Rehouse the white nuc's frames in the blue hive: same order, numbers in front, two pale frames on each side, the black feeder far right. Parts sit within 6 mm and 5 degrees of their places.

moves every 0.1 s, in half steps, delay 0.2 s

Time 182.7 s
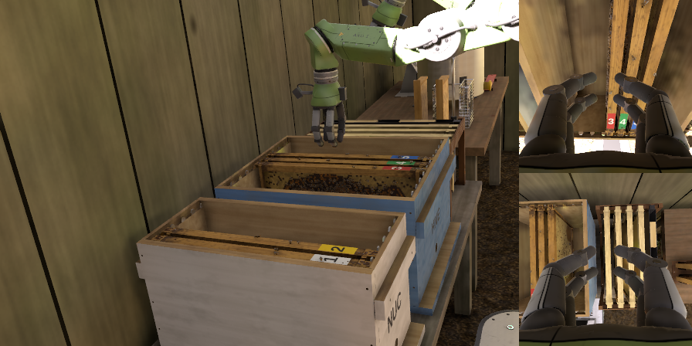C519 R578560655456587523546500589025t518479647i518521647m482521647r482479647e659541596 L535600578497600502545500589025t519520646i518479646m482479646r482521647e594538527

L465488417515500532500
L460488403515500532500
L455490396515500532500
L453492396515500532500
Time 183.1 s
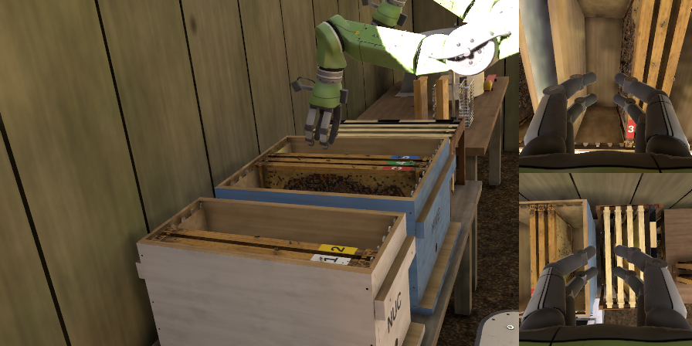C519 R578559655456587523546500589025t518479647i518521647m482521647r482479647e659541596 L527596563477597512545500589025t519520646i518479646m482479646r482521647e603544514

L453496397514500532500
Re500498500 L453496397512500527500e536532465
L451498399502500509500
L446500400492500488500
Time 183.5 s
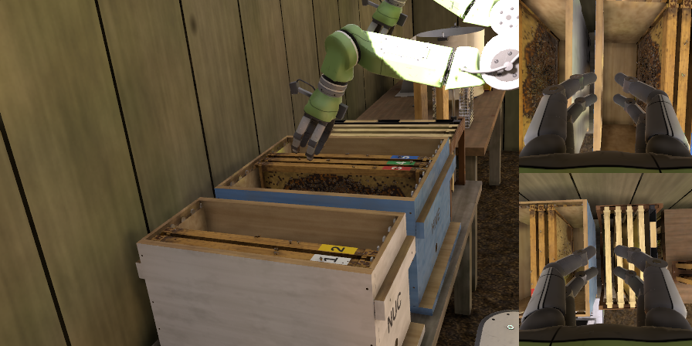C519 R578559654456587523546500589025t518479647i518521647m482521647r482479647e659541596 L517594542457588522545500589025t519520646i518479646m482479646r482521647e614551502

L441502403485500474500
L441508403484500470500
L441508403482500469500
L443508406482500469500
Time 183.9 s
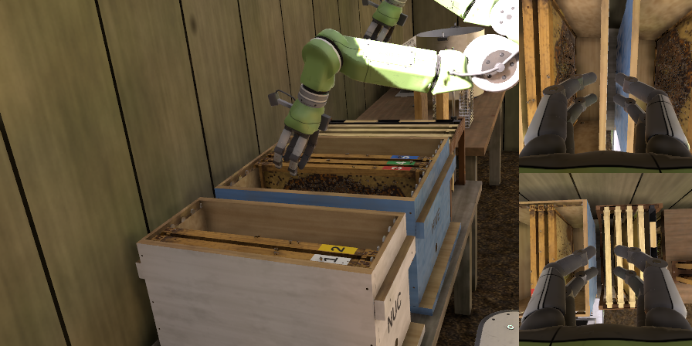C519 R578559655456587523546500589025t518479647i518521647m482521647r482479647e659541596 L506595522466592518546500589025t519520646i518479646m482479646r482521647e606550500

L448506413482500469500
L454508422482498469500
L460514432485498474500
L464524441488500481500
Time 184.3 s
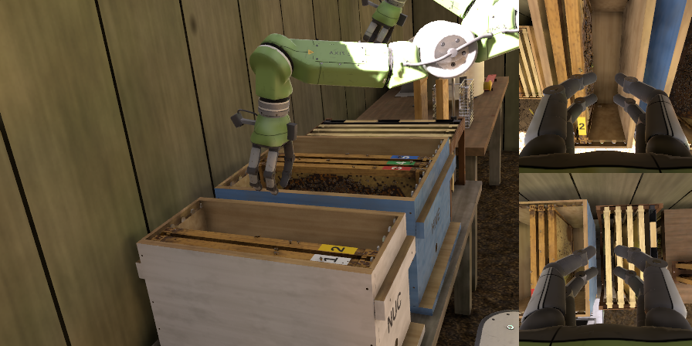C519 R578559654456587523546500589025t518479647i518521647m482521647r482479647e659541596 L495598502487599507546499589025t519520646i518479646m482479646r482521647e583540497

L473544455492500490500
L483556467
L494552482
L497534495
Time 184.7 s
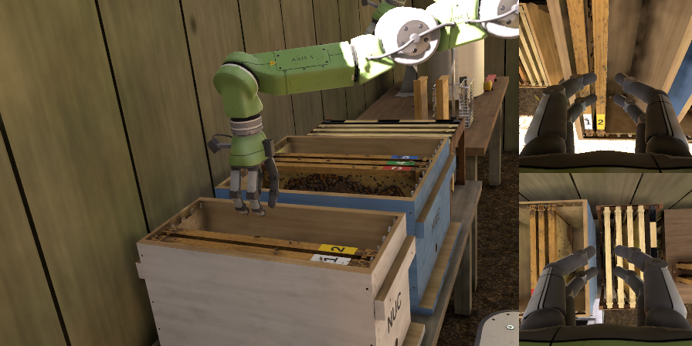C519 R578559654456587523546500589025t518479647i518521647m482521647r482479647e659541596 L489605491501600500545499589025t519520646i518479646m482479646r482521647e566531494

L502516500
hold
hold
hold
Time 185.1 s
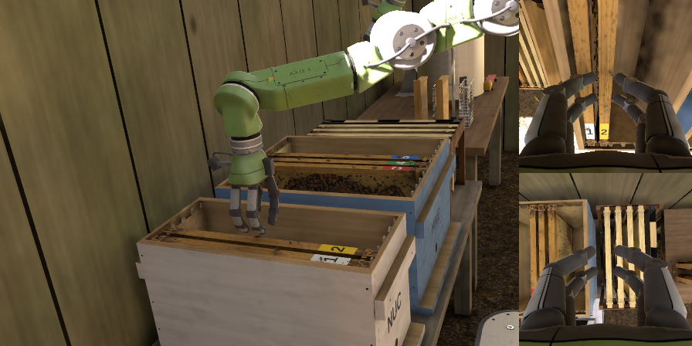C519 R578559654456587523546500589025t518479647i518521647m482521647r482479647e659541596 L488611489500600500545500589025t519520646i518479646m482479646r482521647e564533493

L502508500
L502516500
L502526500
L500530500
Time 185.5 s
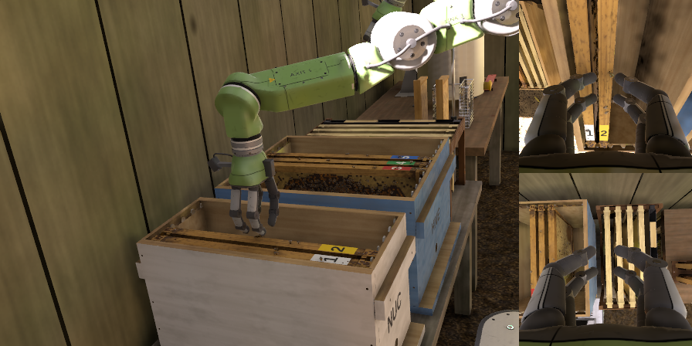C519 R578559654456587523546500589025t518479647i518521647m482521647r482479647e659541596 L488613489500600500545500589025t519520646i518479646m482479646r482521647e564533493

L502530500
L502522500
L504512501
Li500499501m500499501
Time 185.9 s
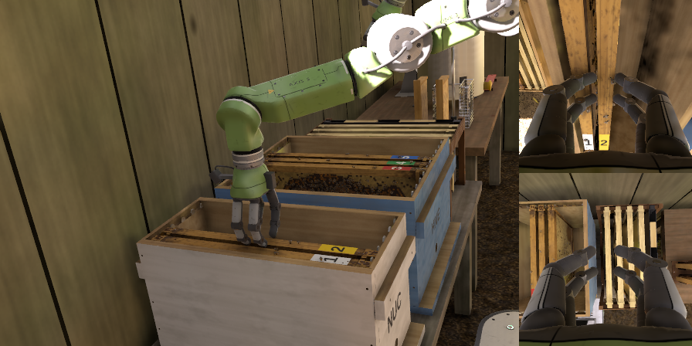C519 R578559654456587523546500589025t518479647i518521647m482521647r482479647e659541596 L487619489500600500545500589024t519520646i518480646m482480646r482521647e562534493

Li500498501m500498501
hold
Lt500498500r500497500
Lt500495500r500495500
Lr500495500
Lt500495498i500508498m500507498r500491497
Li500509498m500509498
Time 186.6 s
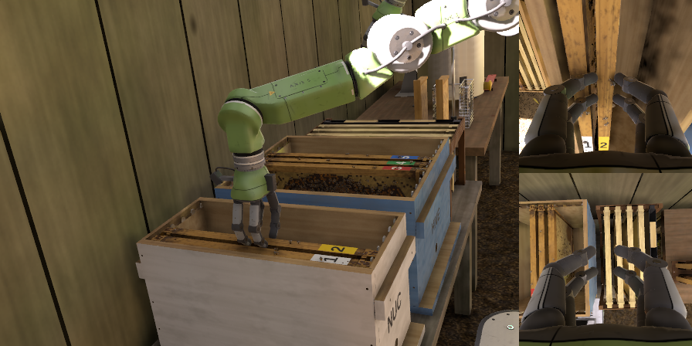C519 R578559654456587523546500589025t518479647i518521647m482521647r482479647e659541596 L488619490499600500545501589022t519519647i518481646m482481646r482519647e562534493

Li500509497
hold
Li500507498m500506498
hold
Lt500496499i500504499m500505499r500494498
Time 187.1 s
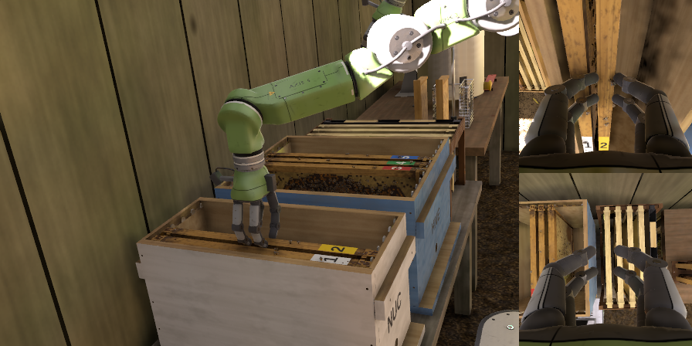C519 R578559654456587523546500589025t518479647i518521647m482521647r482479647e659541596 L487619489499600500545501589020t519519646i518482646m482482646r482519647e562534493

L504500499t500499500i500502500m500502500r500498500
L504498499t500501500i500499500m500499500r500501500
Lt500501500m500499500r500501500
L502496498
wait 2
L504502501m500499500
L504508501
hold
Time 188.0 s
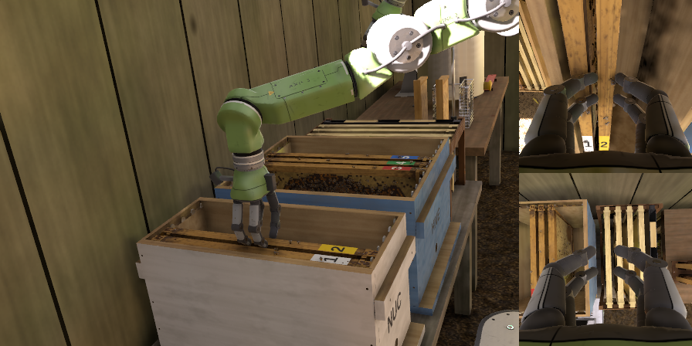C519 R578559654456587523546500589025t518479647i518521647m482521647r482479647e659541596 L487619489500600500545500589023t519520647i518481646m482481646r482521647e562534493

hold
Lt500500499
Lm500498501
Lt500495498i500504499m500503499r500492497
Lt500494499i500506499m500506499r500490497
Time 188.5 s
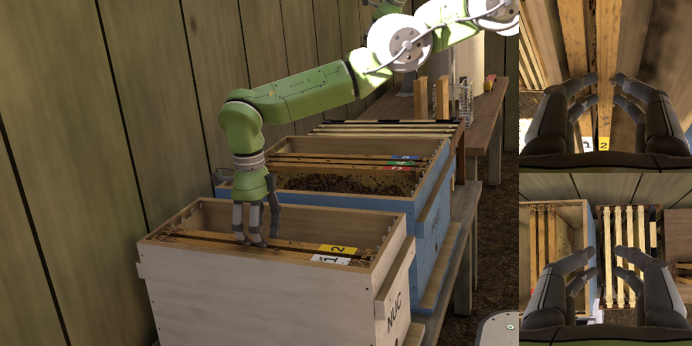C519 R578559654456587523546500589025t518479647i518521647m482521647r482479647e659541596 L487620489499600500545501589023t519521646i518482645m482482645r482521647e562534493

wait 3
Lt500497499i500505499m500504499r500494498
L504502501t500499500i500502500m500501500r500498500
L504500501t500501500i500499500m500499500r500501500
L502498500
hold
hold
L504504499
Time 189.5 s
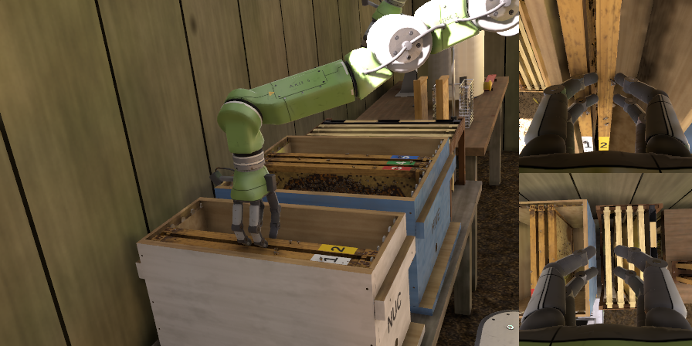C519 R578559654456587523546500589025t518479647i518521647m482521647r482479647e659541596 L487619489499600500545501589023t519520646i518481646m482481645r482521647e562534493

L504510499
Lt500499500
Lr500499500
hold
Lm500499501r500498500
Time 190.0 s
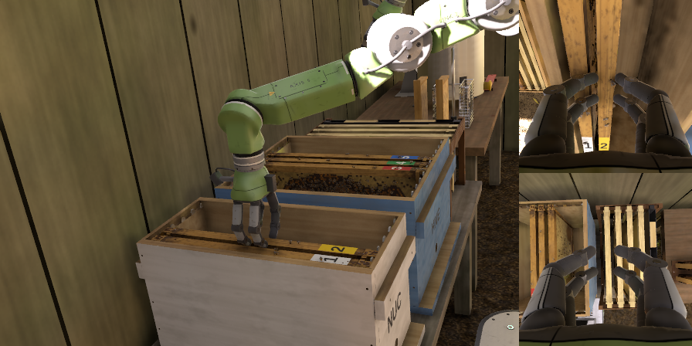C519 R579559654456587523546500589025t518479647i518521647m482521647r482479647e659541596 L487620489499600500545501589022t519520646i518482645m482482645r482521647e562534493

Lt500495499i500503500m500503500r500492498
Lt500484494i500519493m500519493r500476490
Lt500474488i500533483m500533483r500463480
L504508499t500472485i500537478m500537478r500460476
Lt500479489i500530483m500529484r500467482
Li500531483m500530483r500467482
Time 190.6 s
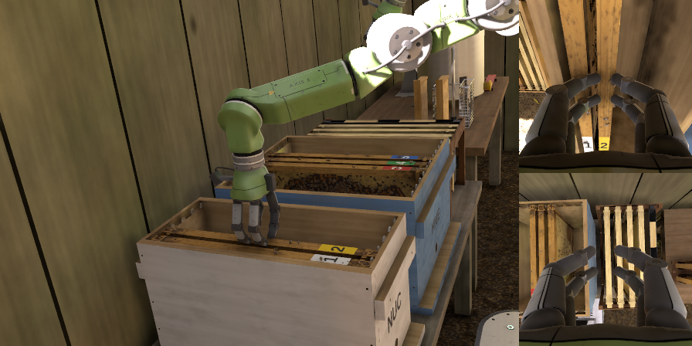C519 R579559655456587523546500589025t518479647i518521647m482521647r482479647e659541596 L487619489499600500545501589011t519513644i518486644m482485644r482516645e562534493

Lt500480490i500532482m500531483r500466481
Lt500480489i500533481m500532481r500465480
Lt500479488i500534480m500533480r500464479
L506512499
L506508499
L506502499
L504490499
L504478501
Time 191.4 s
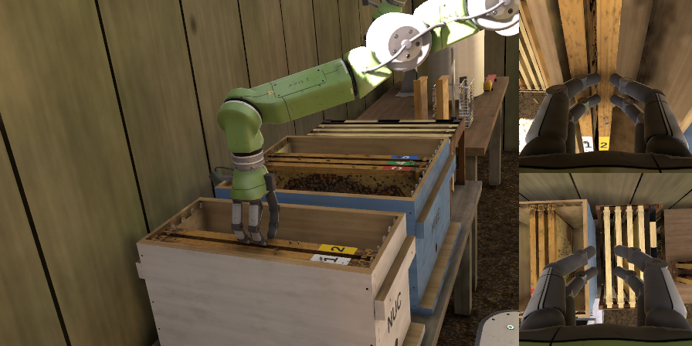C519 R578559654456587523546500589025t518479647i518521647m482521647r482479647e659541596 L487619489499600500545501589011t519513644i518486644m482485644r482516645e561534493

L504464501
L502452500
L500450500i500534478m500534479r500464477
L502462502
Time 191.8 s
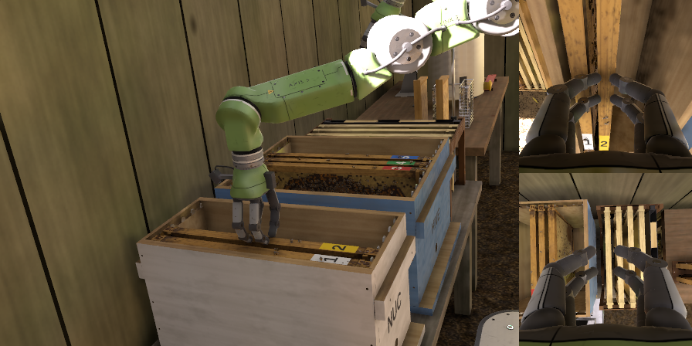C519 R577559654456587523546500589025t518479647i518521647m482521647r482479647e659541596 L488617489500600500545500589011t519513644i518486645m482486645r482515646e563534493

L502466502
hold
hold
hold
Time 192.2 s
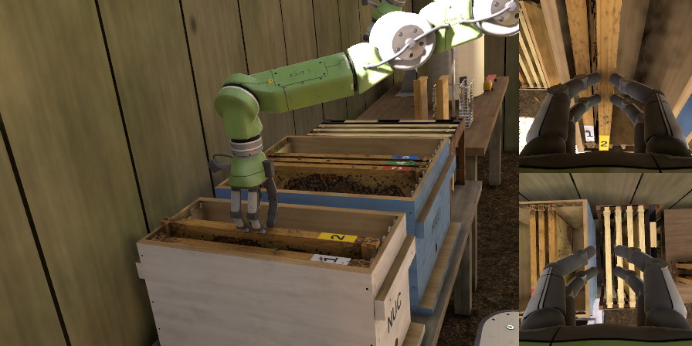C519 R578559654456587523546500589025t518479647i518521647m482521647r482479647e659541596 L487612489500600500545500589011t519513644i518486645m482486645r482515646e564533493

hold
hold
L506484501
L506484501
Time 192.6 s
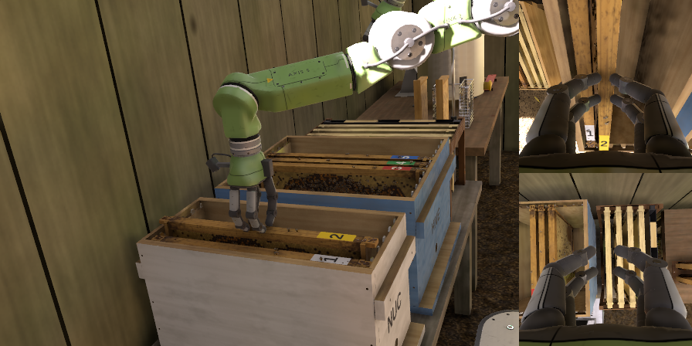C519 R578559654456587523546500589025t518479647i518521647m482521647r482479647e659541596 L487612489500600500545500589011t519513644i518486645m482486645r482515646e564533493

L506484501
hold
hold
hold
L503484503
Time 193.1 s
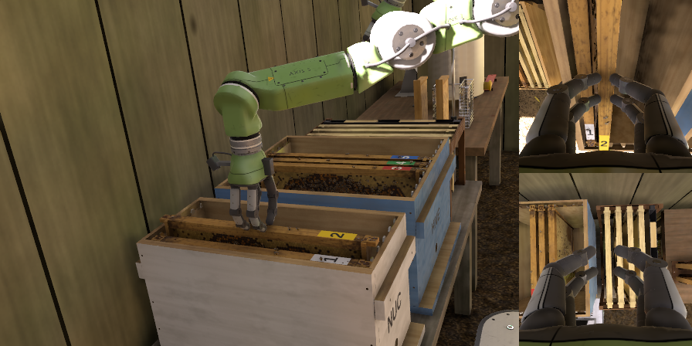C519 R578559654456587523546500589025t518479647i518521647m482521647r482479647e659541596 L487611489500600500545500589011t519513644i518486645m482486645r482515646e564533493

L503478503
L504462501
L504446501
L504422501
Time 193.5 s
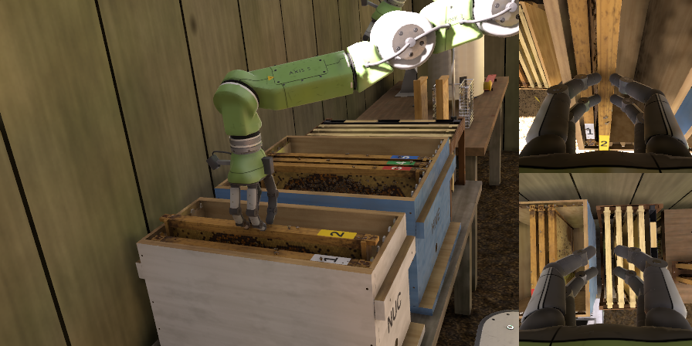C519 R578559654456587523546500589025t518479647i518521647m482521647r482479647e659541596 L487610490500600500545500589011t519513644i518486645m482486645r482515646e564533493

L506404501
L505386503
L507378508
L509372514
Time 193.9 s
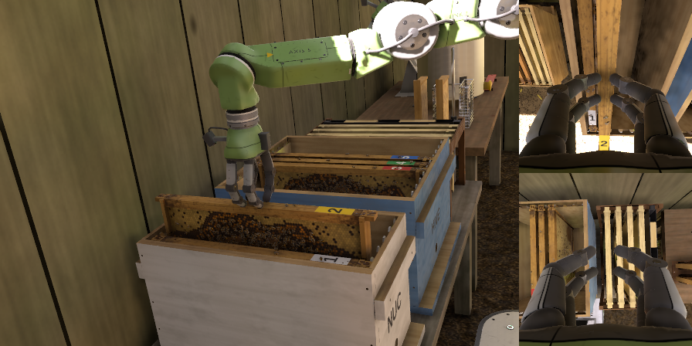C519 R578559654456587523546500589025t518479647i518521647m482521647r482479647e659541596 L488596489499600500545500589011t519513644i518486645m482486645r482515646e566529493

L514372521
L522376531
L527382543
L535398557
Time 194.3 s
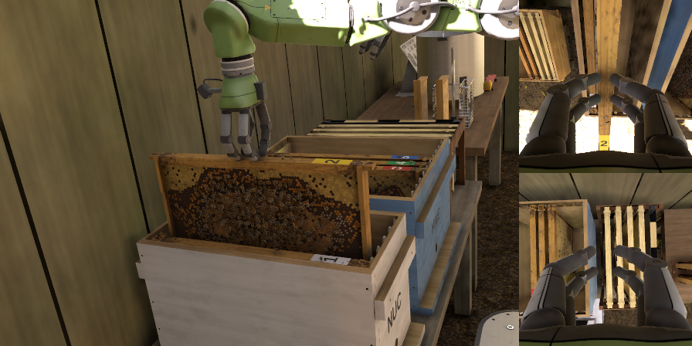C519 R578559654456587523546500589025t518479647i518521647m482521647r482479647e659541596 L489573492499600500545501589011t519513644i518486645m482486645r482516646e567518494

L542416571
L549440583
L552458589
L555476596
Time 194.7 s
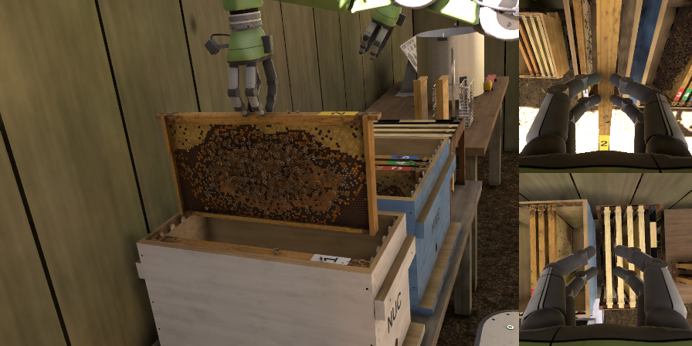C519 R578559654456587523546500589025t518479647i518521647m482521647r482479647e659541596 L495556504499600499545501589011t519513644i518486645m482486645r482515646e572508499

L558486601
L561490604
L561488604
L561488604
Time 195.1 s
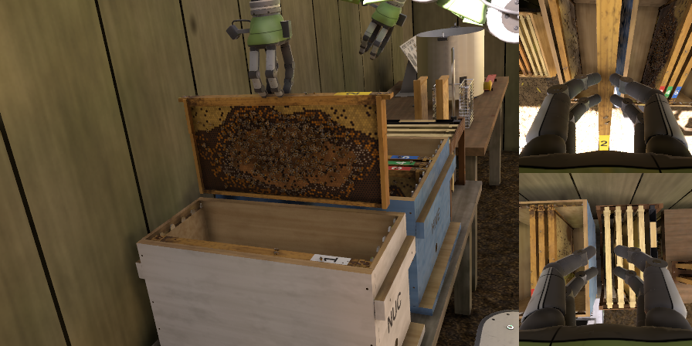C519 R578559654456587523546500589025t518479647i518521647m482521647r482479647e659541596 L505553524499600499545501589011t519513644i518486645m482486645r482515646e579507506

L559490603
L558494601
L557500596
L554516590
